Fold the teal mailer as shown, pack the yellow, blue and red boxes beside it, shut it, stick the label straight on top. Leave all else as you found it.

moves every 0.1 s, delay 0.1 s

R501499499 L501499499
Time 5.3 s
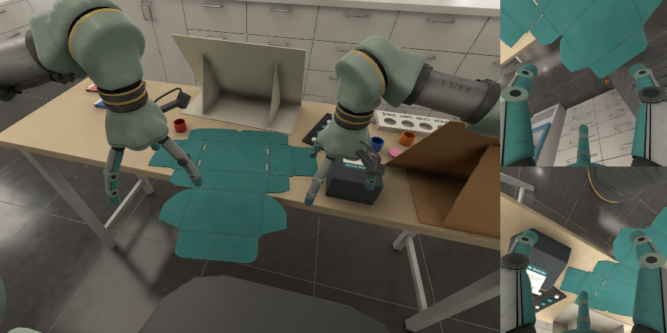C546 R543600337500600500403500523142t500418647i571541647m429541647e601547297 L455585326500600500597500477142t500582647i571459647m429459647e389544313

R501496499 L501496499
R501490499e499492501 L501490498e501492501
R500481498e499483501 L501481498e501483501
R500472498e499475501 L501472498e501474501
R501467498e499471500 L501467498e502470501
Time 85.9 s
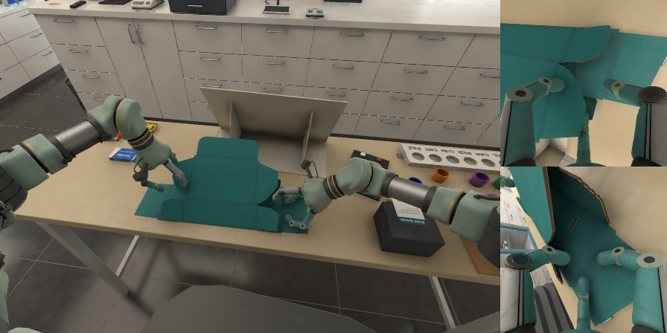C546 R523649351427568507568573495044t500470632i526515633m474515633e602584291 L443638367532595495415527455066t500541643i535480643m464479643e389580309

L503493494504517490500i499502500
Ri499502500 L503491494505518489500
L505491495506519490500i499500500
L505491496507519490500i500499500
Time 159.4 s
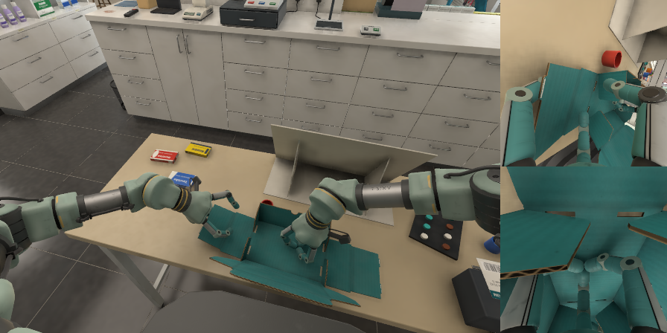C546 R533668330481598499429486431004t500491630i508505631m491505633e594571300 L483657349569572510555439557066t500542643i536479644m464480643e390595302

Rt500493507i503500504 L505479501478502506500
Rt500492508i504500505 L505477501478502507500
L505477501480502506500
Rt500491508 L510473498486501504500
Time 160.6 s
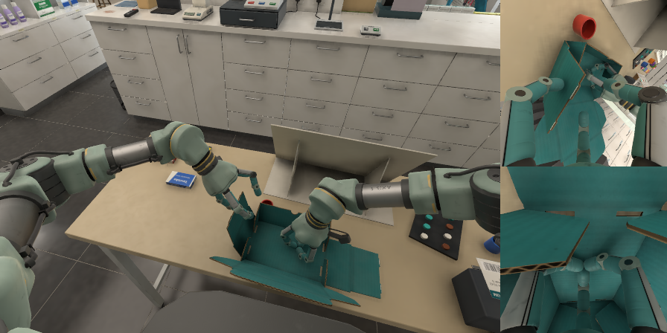C546 R533668330482598499429486431004t500491631i508505632m491505633e594571300 L501633342562577481562468572067t500542643i536480644m464480643e405585319

Rt500487510 L538499487503500508500
Ri507502505 L537506488504500511500
Rt500486510 L533512490504500513500
L523511493503500510500
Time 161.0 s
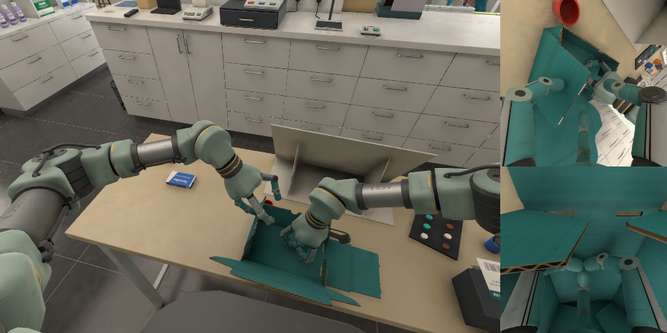C546 R533668330482598499429486431004t500491631i508505632m491505633e594571300 L514634338554583484565472571066t500542643i535480643m464480643e418584326

Rt500485510 Li499500500
Ri508502505
Li500500501
Rt500484511
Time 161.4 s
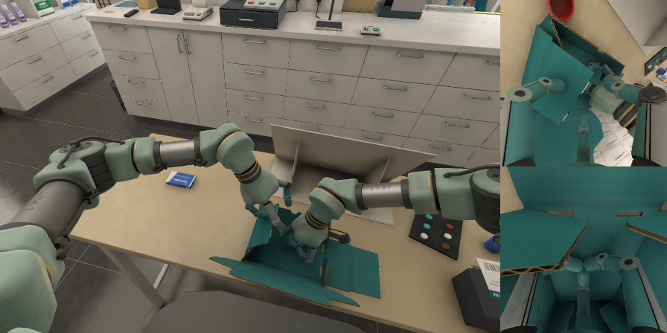C546 R533668330481598499429486431004t500491631i508505632m491505633e594571300 L517636337548587486567475570066t500542643i535480643m464480643e422584327

Ri508503505 L498499501
Rt500483511i509503505 L486496504499500496500
L472492509498500493500i501499501
L460492512497499491500
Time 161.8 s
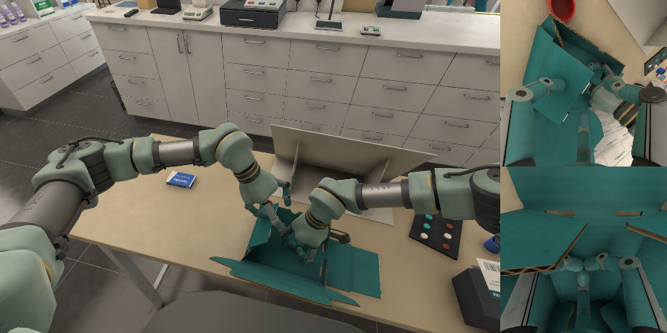C546 R533668330481598499429486431004t500491631i509505632m491505633e594571300 L515635338550586485566474570065t500542643i534480643m464480643e416584326

Rt500482511 L456495513497500491500i502499501
Ri508503505 L456502513497500490500i501500500
Ri508504505 L457508513497500490500
Rt500482511 L460515513497500490500
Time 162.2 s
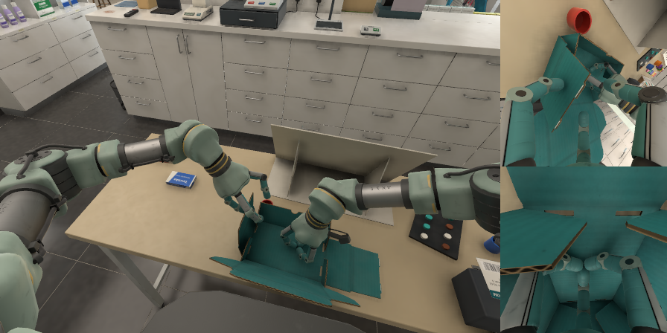C546 R533668330482598499429486431005t500490632i510505632m491505633e594571300 L500634342559579482563469571067t500542643i536479644m464480643e402585318

L462517512497500491500
L468506510
L472490508
L477477508
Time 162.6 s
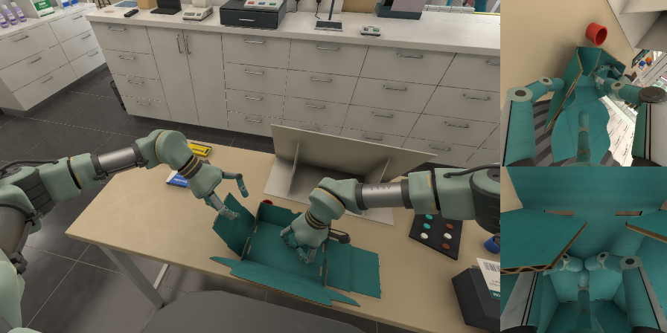C546 R533668330482598499429486431006t500490631i510505632m491505633e594571300 L487638346566572480560465572067t500542643i536479644m464480643e395586312

L479476507
Rt500481512i507505506 L486483505
hold
L499497500
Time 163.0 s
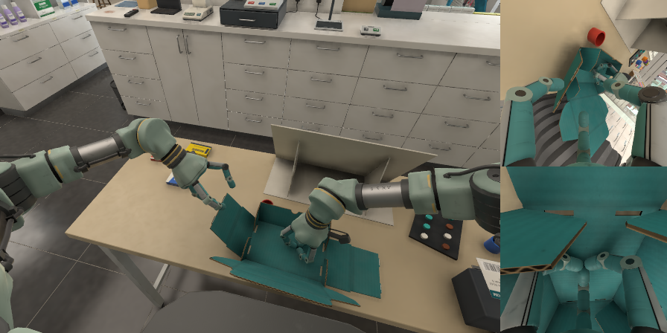C546 R533668330482598499429486431006t500490632i510505632m491505633e594571300 L480631349566572480560465572067t500542643i536479644m464480643e391581311

Rt500481511i506505505
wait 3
Ri505506505
L501500501
Rt500481511
hold
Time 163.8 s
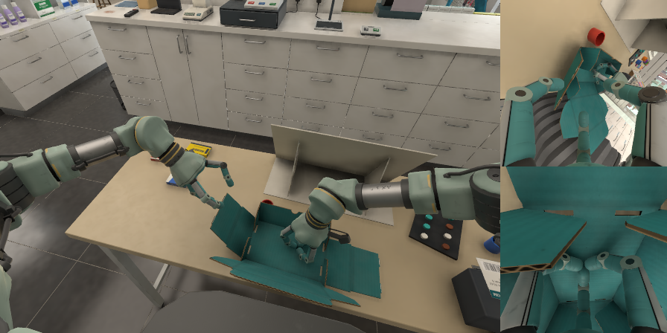C546 R533668330482598499429486431006t500490632i510505633m491505633e594571300 L479631349566572480560465572067t500542643i536479644m464480643e391581311

hold
R502497499 L505492499503507502500t500497497i496502495m504502495
R502483499i504506505 L510485497507513505500t500492493i490506489m510506489
R502469499 L516482495510518507500t500487490i490506490m510505491
R502459499t500492504i497497498 L519486492511520507500i491505494m509505495
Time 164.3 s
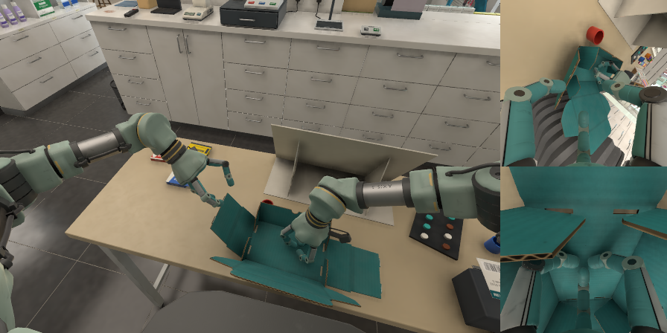C546 R534665329482598498429486431019t500476641i514510637m491505633e596567299 L481628348562575478567464564051t500535638i529484636m472484636e394578314

R500452497500500500500t500510495i496495496e507465500 L521492489512520507500i492504498m508504498
R501453496501500501500t500516492e507467499 L523498487512520507500t500498499i489506499m511507499
R507466494502500507500t500514492i498498497 L525503487512519507500t500497499i489506499m511506499
R515481492505500514500 L527507488511519507500t500494500i490506500m510506500
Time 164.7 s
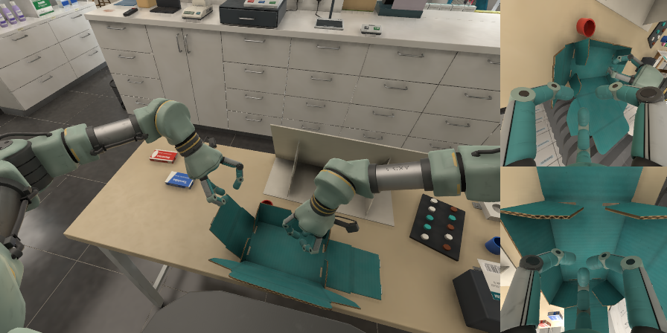C546 R533648328481598499429485431010t500484636i511506634m491505633e599555298 L488626344549584475584463540029t500527633i518490633m483490633e402575320

R522491491506501519500 L530510488511519508500t500489500i496503500m505503500
R524494491507501521500t500501499 L532512487511520508500t500489500i496502500m503502500
R523495490507502521500 L532514486511520508500i499500500
R522495490508501521500 L530514486511519507500t500499497i493504496m506504496
